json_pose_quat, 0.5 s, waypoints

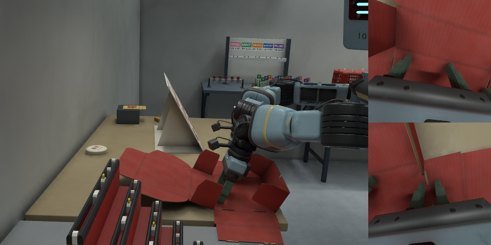R 591 -131 20, 21 -1 -98, -3 -100 0, 24. L 635 37 17, 35 0 -94, -1 -100 0, 80. Base. Camera 744 1088 484, 0 -97 -24, -100 -1 4
{"right": {"position": [0.591, -0.131, 0.020], "rotation": [0.002, 0.994, -0.017, 0.105], "gripper": 0.024}, "left": {"position": [0.635, 0.037, 0.017], "rotation": [0.001, 0.984, -0.003, 0.179], "gripper": 0.080}, "base": [0.000, 0.000, 0.000]}

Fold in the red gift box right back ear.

{"right": {"position": [0.611, -0.131, 0.070], "rotation": [0.003, 0.994, -0.017, 0.104]}, "left": {"position": [0.636, 0.039, 0.004], "rotation": [0.003, 0.984, -0.006, 0.175]}}
